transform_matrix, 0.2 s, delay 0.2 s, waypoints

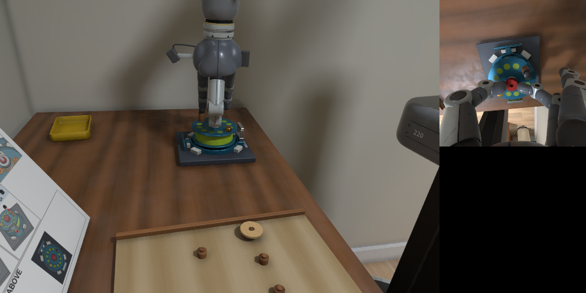R 431 -312 875, 0 0 -100, -30 -95 0, 18, tips 0 -24 158, 30 100 174, 0 18 160, -30 103 173. Base. Camera 639 310 1143, -30 -84 -46, -95 32 5
matrix: 0.953 -0.302 0.003 0.431 -0.302 -0.953 -0.002 -0.312 0.004 0.001 -1.000 0.875; gripper: 0.018; thumb: 0.000 -0.024 0.158; index: 0.030 0.100 0.174; middle: 0.000 0.018 0.160; ring: -0.030 0.103 0.173
base: 0.000 0.000 0.000

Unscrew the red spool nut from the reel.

matrix: 0.861 0.509 0.005 0.431 0.509 -0.861 0.000 -0.313 0.004 0.003 -1.000 0.873; gripper: 0.005; thumb: 0.000 -0.013 0.152; index: 0.030 0.097 0.175; middle: 0.000 0.001 0.151; ring: -0.030 0.095 0.176
